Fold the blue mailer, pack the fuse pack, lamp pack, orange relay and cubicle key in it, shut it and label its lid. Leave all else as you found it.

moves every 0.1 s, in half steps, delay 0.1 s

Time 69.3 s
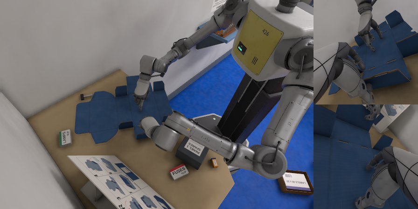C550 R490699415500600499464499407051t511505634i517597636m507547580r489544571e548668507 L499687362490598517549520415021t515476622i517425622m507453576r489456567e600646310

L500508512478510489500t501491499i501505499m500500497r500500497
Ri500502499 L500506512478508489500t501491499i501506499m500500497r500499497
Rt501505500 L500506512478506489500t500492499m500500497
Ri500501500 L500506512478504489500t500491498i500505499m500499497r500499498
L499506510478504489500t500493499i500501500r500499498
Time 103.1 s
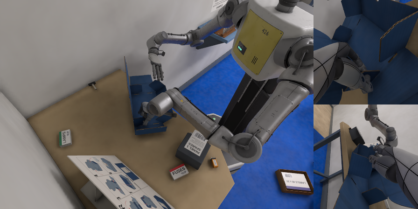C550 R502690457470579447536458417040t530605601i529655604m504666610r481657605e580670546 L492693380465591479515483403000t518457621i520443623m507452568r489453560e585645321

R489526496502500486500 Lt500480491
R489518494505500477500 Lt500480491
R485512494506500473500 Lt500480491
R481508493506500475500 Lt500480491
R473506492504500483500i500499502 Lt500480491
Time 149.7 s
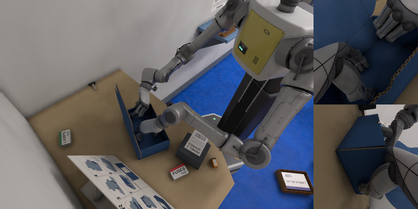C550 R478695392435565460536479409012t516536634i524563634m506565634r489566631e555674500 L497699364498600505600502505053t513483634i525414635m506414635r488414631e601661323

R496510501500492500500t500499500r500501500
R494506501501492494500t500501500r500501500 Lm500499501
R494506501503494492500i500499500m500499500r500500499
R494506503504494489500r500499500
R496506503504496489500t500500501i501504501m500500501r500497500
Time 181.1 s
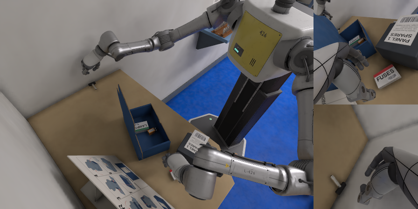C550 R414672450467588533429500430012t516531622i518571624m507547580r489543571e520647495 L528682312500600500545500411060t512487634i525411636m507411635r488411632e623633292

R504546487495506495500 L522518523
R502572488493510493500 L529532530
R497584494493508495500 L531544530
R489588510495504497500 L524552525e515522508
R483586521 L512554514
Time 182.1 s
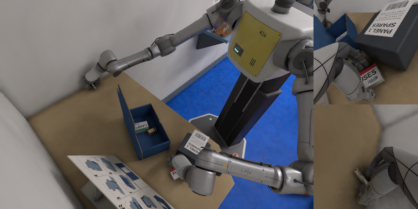C550 R409702452473591531425500434012t516530622i518571623m507547580r489543571e521650487 L534699319500600500545500411060t512487634i525411636m507411635r488411632e630641295

Rt500501500 Lt500498500m500501500
Rt501504500i500497501 Lt501494500i500504500m500504500r500504500
Rt501505500i500496501 Lt501491500i500507500m500507500r500507500
Rt501505500i500496501 Lt502490500i500510500m500510500r500510500
Rt501505500i501495500 Lt501491500i500510500m500511500r500511500
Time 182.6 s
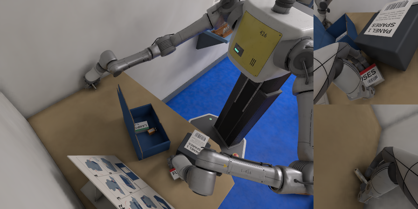C550 R409702452473591531425500434008t517534622i518569624m507547580r489543571e521650487 L535699319500600500545500411048t514480634i525416636m507417635r488416632e630641295

Rt501505500i501494500 Lt500501500i500506500m500502500r500505500
Rt501505500 Lt500498499i499502499r500501500
Rt501505500i500495500 Lt501491498i499502499m500500499r500501499
Rt500502500i500495500 Lt501485498i499503499m500503499
Rt500502499i500498499 Lt501487498i500505499
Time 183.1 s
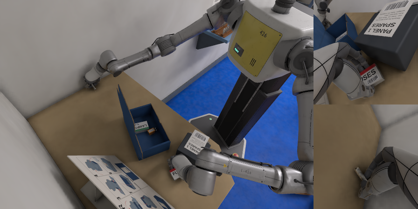C550 R409702452473591531425500434000t518541623i519564624m507547580r489543571e521650487 L535699319500600500545500411042t514478634i525421635m507420635r488421631e630641295

Rt501505498i501496498m500500499r500500499 Lt501488498i500507499m500504499r500501500
Rt501508497i501494497m500500496r500500497 Lt501489498
Rt501508497i502493497r500500497 Lt501489498
Rt500508497m500500496r500500497 Lt501489498
Rt500508497i501493497m500500497r500500497 Lt501489498
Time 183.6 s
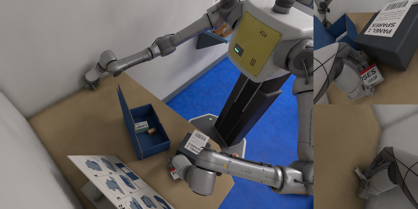C550 R409702452473591531425500434000t518541622i519563623m507547576r489543568e521650487 L534699319500600500545500411041t514477634i525421635m507421635r488420632e630641295

Rt500508497m500500497r500500497 Lt501489498
Rt501508497m500500497r500500497 Lt501489498
R504496501 L500492502t501489498
R506488499t501508497m500500497r500501497 L500486502t501489498
R509472495t501506498i501494498m500500497r500501497 L500472502t500489498
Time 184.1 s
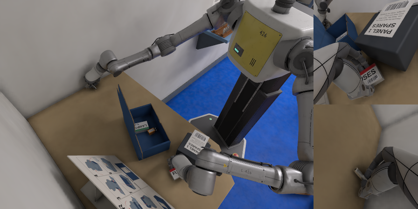C550 R409702452473591531425500434000t518542622i519563623m507547572r489543564e522650487 L534699319500600500545500411041t514477634i525421635m507421635r488420632e630641294

R514456488t500504498i500497499m500501498r500501498 L502456502t500489498
R520440483t500503499i500498499m500501500r500502500 L502440502t500489498
R523432478t500501500i500499500m500501501r500501501 L502432502t500489498
R518446483t500502500i500498500 L502446502t500489498
R509474493t500500501i500499501m500499511r500498509 L502472502t500489498
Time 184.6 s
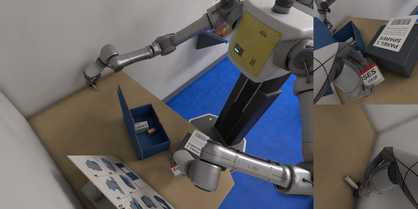C550 R413689447473591531425500434000t519545621i519560622m507548570r489546562e522650490 L534686319500600500545500411041t514477634i525421635m507421635r488420632e630636292

Rt500501501i500497501 Lt500489498
Lt500489498
Ri500496500 Lt500489498
Rt500503499i500497499m500501499 Lt500489498
Rt501504498i501497498m500500497r500500497 L502498502t500489498
Rm500500497 Lt500489498
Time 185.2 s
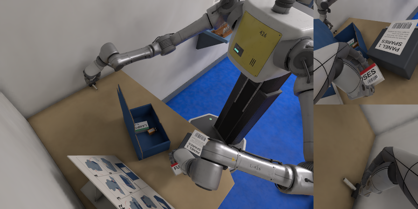C550 R414688447473591531425500434000t519545623i519558624m507547579r489544571e522650490 L534684319500600500545500411041t514477634i525421635m507421635r488420632e630634291

Rt500504499m500500497r500500497 Lt500489498
Ri500497499m500500497r500501497 Lt500489498
Rm500500497 Lt500489498
Lt500489498
Lt500489498
R502500502t501502499i501498499 Lt500489498
R501506504t500498499i500501499m500500502r500499502 Lt500489498
R497512508498500498500t500497500m499501504r500499504 Lt500489498
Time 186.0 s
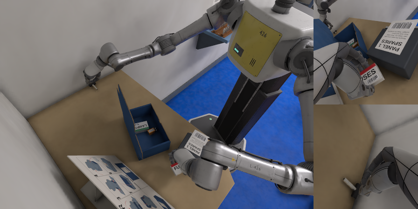C550 R414688447473591531425500434000t519546623i519558624m507547574r489545566e522650490 L534684319500600500545500411041t514477634i525421635m507421635r488420632e630634291

R496518511495500497500t499493500i499505500r500499505 Lt500489498
R496522511495500497500t499496500i499502500m500500502 Lt500489498
R496526511495500497500t499494500i499504500m500500502 Lt500489498
R494528511495500497500t499493500i499506500m500500502 Lt500489498
R494530513t499491500i499509500m500500502 Lt500489498
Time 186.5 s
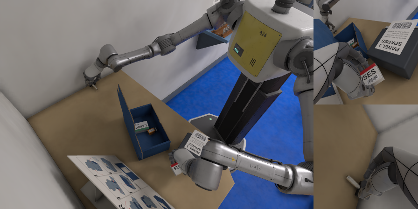C550 R412693449475593528425500434000t518539622i519562624m507547578r489543571e522650489 L534684319500600500545500411041t514477634i525421635m507421635r488420632e630634291

R496528511 Lt500489498
R497524508 Lt500489498
R497518508 Lt500489498
R497514508 Lt500489498r501502499
R499510506 Lt500489498
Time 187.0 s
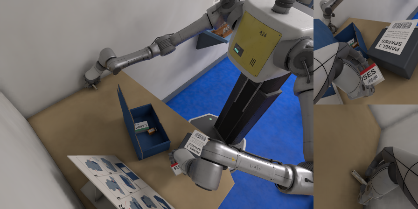C550 R410701451476593527425500434013t516530622i518571624m507547580r489543571e521649488 L534684319500600500545500411041t514477634i525421635m507421635r488420632e630634291

R501506504 Lt500489498
R501504504 Lt500488498i499506499r500501500
Lt500488498
Lt500488498
Rt500501500 Lt500489498
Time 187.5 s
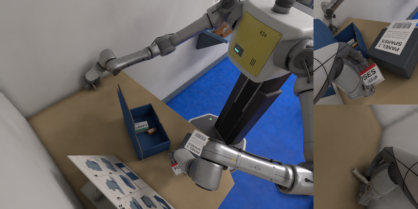C550 R410702451476593527425500434013t516530622i518571623m507547580r489543571e521649487 L535684319500600500545500411041t514477634i525421635m507421635r489420631e630634291

Rt501504500i500497501 Lt500489498
Rt501505500 Lt500489498
Rt501505500i500496500 Lt500488498i500506499
Rt501505500i501496500 Lt500488498
Rt501505500i501496500 Lt500488498
Rt501505500i501496500 Lt500489498
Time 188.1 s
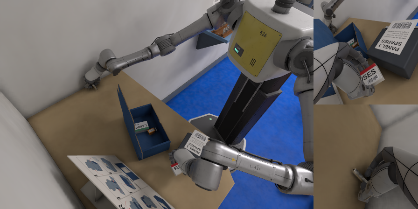C550 R410702451476593527425500434005t517536622i518568623m507547580r489543571e521649487 L535684319500600500545500411041t514477634i525421635m507421635r489420631e630634291

Rt501505500i500496500 Lt500489498
Rt501505500i500496500 Lt500488498
Rt500501500i499500500 Lt500488498
Rt500503498i500497498m500500499r500500499 Lt500488498
Rt500506497i501494497m500500496r500500497 Lt500488498
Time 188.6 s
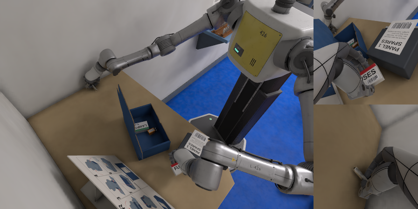C550 R410702451476593527425500434000t518541623i519565624m507547580r489543571e521649487 L535684319500600500545500411041t514477634i525421635m507421635r489420631e630634291

Rt500507497i501493497 Lt500488498
Rt500507498m500500497r500500497 Lt500488498
R504500501t500507498m500500497r500500497 Lt500488498
R506500499498500498500t500507498m500500497r500500497 Lt500488498
R508500497495500495500t500506498m500500497r500500497 Lt500488498
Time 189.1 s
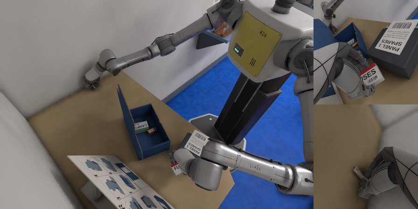C550 R410702451476593527425500434000t518542622i519564623m507547575r489543566e521649487 L534684319500600500545500411041t514477634i525421635m507421635r489420631e630634291

R511500492491500491500t500506498m500500497r500501497 Lt500488498
R516500487486500488500t500505498i501495498m500500497r500501497 Lt500488498
R520500483484500486500t500506498i501494498m500500497r500501497 Lt500488498
R521500481482500485500t500506498m500500497r500501498 Lt500488498
R523500478479500483500t500506498m500501498 Lt500488498
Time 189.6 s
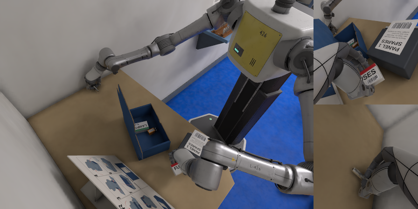C550 R413703448485597517425500434000t518542622i519564623m507547570r489545562e521649487 L535684319500600500545500411041t514477634i525421635m507421635r489420631e630634291

R523500476479500481500t500506498m500501498r500502499 Lt500488498
R521500481481500483500t500506497 Lt500488498
R518500483486500486500t500506498 Lt500488498
R513500490491500491500t500506498 Lt500488498
R507500495493500495500t500506498 Lt500488498
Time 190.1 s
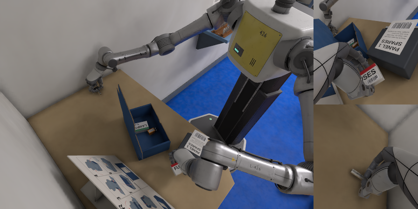C550 R418703442499600502425500434000t518542622i519564623m507548567r489547560e520647486 L534684319500600500545500411041t514477634i525421635m507421635r489420631e630634291

R506496499t500506498 Lt500488498
R504490501t500506498 Lt500488498
R502484502t500505498 Lt500488498r499501500
R502478502t499503499i500497499 Lt500488498
R502472502t499502499i500498500m500500502r500499501 Lt500488498
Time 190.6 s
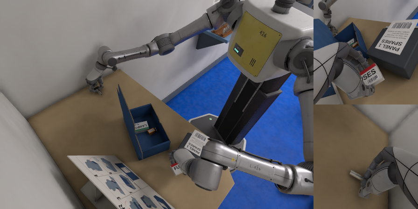C550 R419701441500600500425500434000t518542622i519563623m507548567r489547560e520647486 L534684319500600500545500411041t514477634i525421635m507421635r488420631e630634291

R503468504t499503499m500500503r500499502 Lt500488498
R502462502t499503499m500499503r500499503 Lt500488498
R502456502t500504499i501497499m500499502 Lt500488498
R502452502 Lt500488498
R502452502t499504499m500500501 Lt500488498
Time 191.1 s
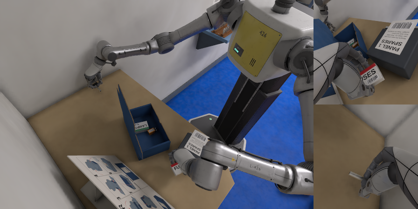C550 R419692441500600500425500434000t518542622i519563624m507547571r489546563e519646488 L534684319500600500545500411041t514477634i525421635m507421635r488420631e630634291

R502466502t499503499 Lt500488498
R502484502t499503499m500500501r500499501 Lt500488498
Rt499503498 Lt500488498
Rt499503498 Lt500488498
Rt499504499 L502494502t500488498
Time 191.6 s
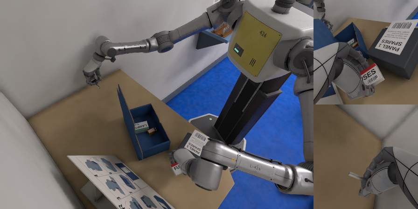C550 R419687441500600500425500434000t518542622i519563624m507547572r489545564e518645490 L534684319500600500545500411041t514477634i525421635m507421635r488420631e630634291

Rt499504499 L502472502t500488498
Rt499504499 L501442504t500488498
Rt499503498 L486422514t500488498
Rt499503498 L464418530500498500500t500488498
Rt499503498 L437442556500496500500t500488498r501502500
